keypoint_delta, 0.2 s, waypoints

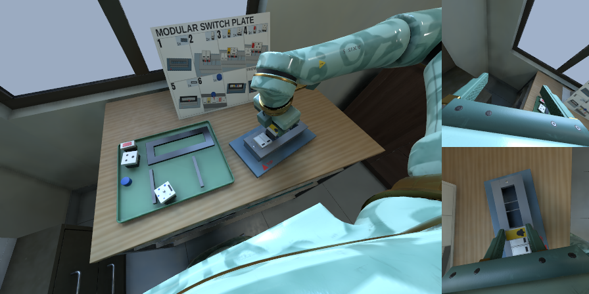R 165 347 295, 32 92 22, 55 1 -83, 43. L -487 39 -14, -48 56 68, 78 -9 62, 110. Base. Head -23 57. Camera 1189, 0 84 54, 100 0 0

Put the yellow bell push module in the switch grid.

R500503499505501492494501509 L500500500 E501500
